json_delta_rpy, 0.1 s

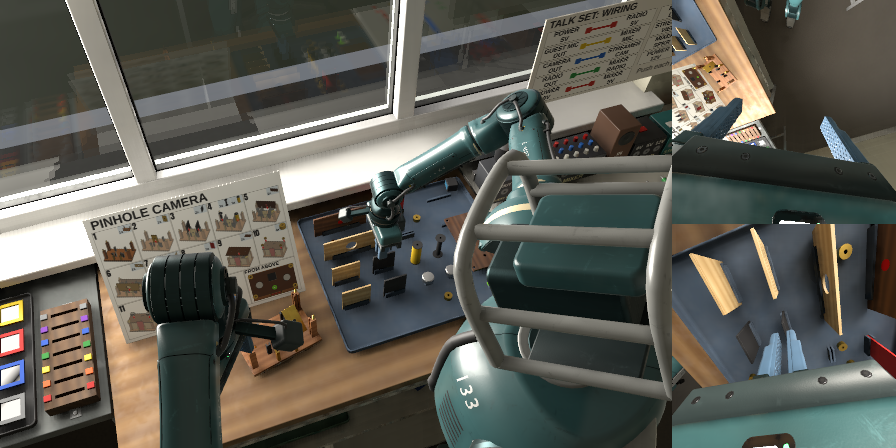R 332 -446 92, 2 0 -100, 53 -85 1, 10. L 390 147 567, 0 0 -100, 0 100 0, 110. Base. Camera 171 393 1226, 19 -60 -77, -96 -28 -2

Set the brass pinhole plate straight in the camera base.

{"right": {"position": {"x": 9.2, "y": 10.6, "z": 2.4}, "rotation": {"roll": -0.2, "pitch": 0.2, "yaw": -4.0}, "grip": 0.36}}
